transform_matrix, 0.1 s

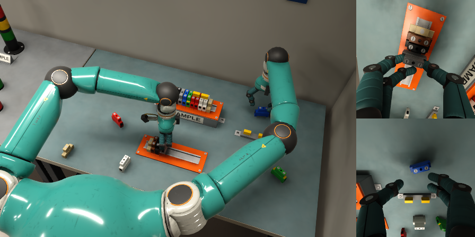R 597 -497 84, 0 0 -100, -20 -98 0, 47, tips 0 -33 145, 12 32 147, -12 31 146. L 411 -156 73, -3 0 -100, 100 -1 -3, 19, tips 0 20 145, 12 -28 147, -12 -5 141. Base. Camera -242 -233 1051, 61 4 -79, 8 -100 2
right matrix: 0.980 -0.197 -0.002 0.597 -0.197 -0.980 -0.001 -0.497 -0.002 0.001 -1.000 0.084; gripper: 0.047; thumb: 0.000 -0.033 0.145; index: 0.012 0.032 0.147; middle: -0.012 0.031 0.146
left matrix: 0.008 0.999 -0.033 0.411 1.000 -0.008 0.000 -0.156 0.000 -0.033 -0.999 0.073; gripper: 0.019; thumb: 0.000 0.020 0.145; index: 0.012 -0.028 0.147; middle: -0.012 -0.005 0.141
base: 0.000 0.000 0.000

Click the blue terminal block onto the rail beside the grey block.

right matrix: 0.979 -0.205 0.003 0.606 -0.205 -0.979 -0.008 -0.512 0.004 0.007 -1.000 0.084; thumb: 0.000 -0.032 0.145
left matrix: 0.008 0.999 -0.034 0.411 1.000 -0.008 0.000 -0.156 0.000 -0.034 -0.999 0.073; gripper: 0.004; thumb: 0.000 0.002 0.138; index: 0.012 0.001 0.136
